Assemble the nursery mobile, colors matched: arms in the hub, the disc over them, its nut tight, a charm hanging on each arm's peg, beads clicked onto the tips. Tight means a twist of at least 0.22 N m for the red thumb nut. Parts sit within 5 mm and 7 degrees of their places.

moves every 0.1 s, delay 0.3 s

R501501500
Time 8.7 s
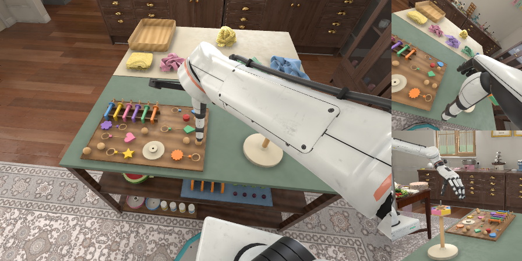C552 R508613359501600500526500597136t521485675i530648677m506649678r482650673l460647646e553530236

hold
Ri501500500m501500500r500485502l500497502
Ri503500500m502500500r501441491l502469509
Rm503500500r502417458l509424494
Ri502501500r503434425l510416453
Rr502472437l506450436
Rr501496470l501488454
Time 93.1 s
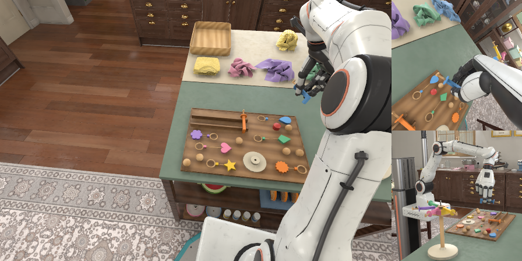C552 R608622396480597487597521511006t521554676i533581678m508581677r485561580l469559572e556542298

R552479488507495499500
R551480488507496499500
R551480487507496499500
R551481487507496498500
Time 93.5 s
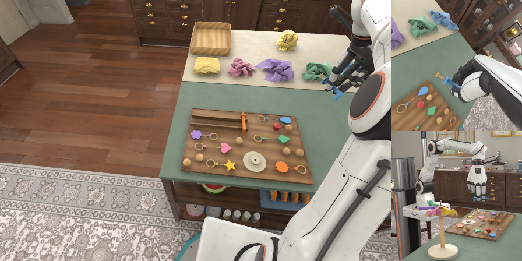C552 R631613392479598494595522520006t521554676i533581678m508581677r485561580l469559572e563540293

R552482488508496498500
R551484488508496498500
R552486488508496498500
R552488488508496497500
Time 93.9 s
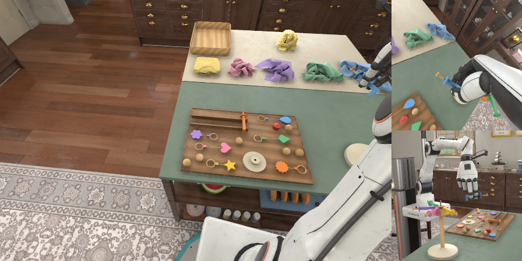C552 R654604386480598502594519529006t521554676i533581678m508581677r485561580l469559572e571541290

R548494488507497497500
R541501490506498498500
R528508494505499499500
R516512497503499499500
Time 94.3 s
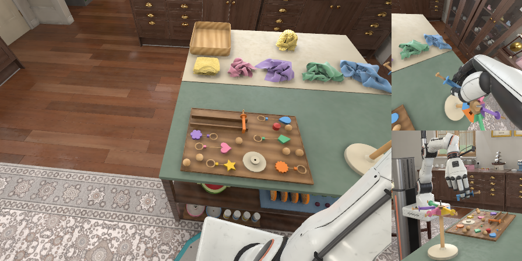C552 R677598381482598511592513537006t521554676i533581678m508581677r485561580l469559572e581545289

R505508499
hold
Rt502531487i498483493m500486493r500501499
Rt501524491i498486495m500489495l500500499
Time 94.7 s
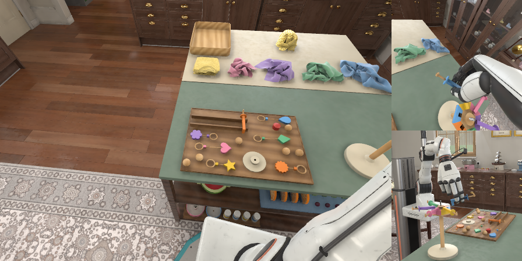C552 R688602379482597515591510540006t521554676i533581678m508581677r485561580l469559572e589550289

Rt500523491i498487495
hold
R497501499l501500501
R496501500
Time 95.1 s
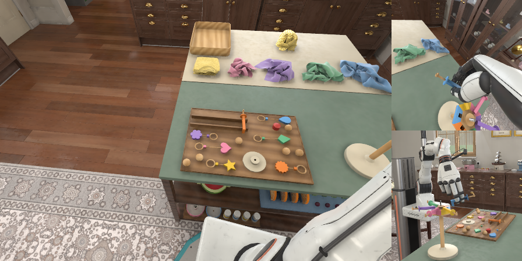C552 R688601379483597515591510540006t521554676i533581678m509581678r486561579l469560572e588549288

R497500500
hold
hold
hold
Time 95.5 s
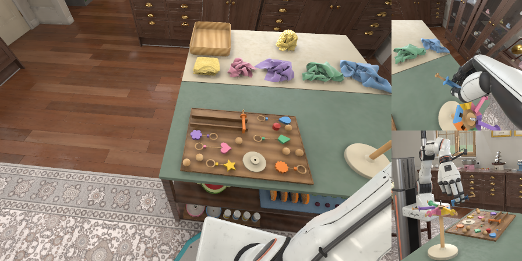C552 R687602379483597515591510540006t521554676i533580678m509581678r486561579l469560572e588549288

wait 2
R490502490
R482503480500501500500
R477502474501502501500t502525490m499488494
R477504475t502529488i497485494m499486493
R481508480t502525490i498487494m499488494
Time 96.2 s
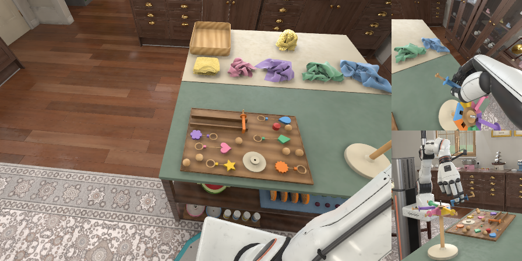C552 R685602377483597515591510540006t521554676i533580678m509581678r486561579l469560572e586547287

R486509485499500501500t502529489i497485494m499486494
R493509492t502528489m499487494
R499507498t502525490i498487495m500488494
R501506500t502524491i498487495
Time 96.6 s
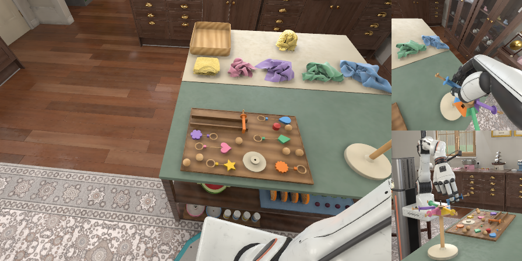C552 R676604368483597517592510538006t521554676i534580677m508581677r486561579l469560572e576538278

R501504500m500489495
R502503499
R503503499
R502503498500500499500
